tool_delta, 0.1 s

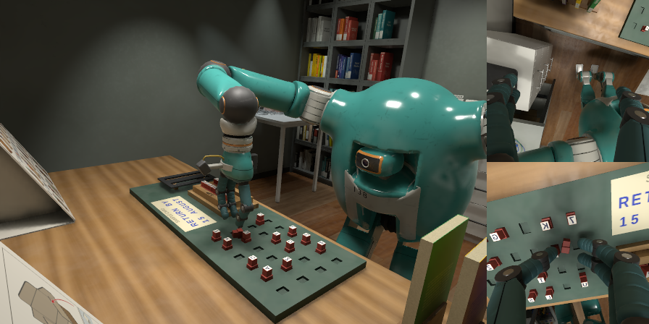R -6 307 623, 0 100 2, -49 -2 87, 26, tips 0 -22 146, 12 21 146, -12 21 147. L 472 54 484, -1 100 1, -77 -1 64, 126, tips 0 75 145, 12 -74 147, -12 -74 147. Base. Camera 376, 1 29 96, 100 -4 0

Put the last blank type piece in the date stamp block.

R504498505501501490501t500500500i500500500m500500500 L500500500 B500500500
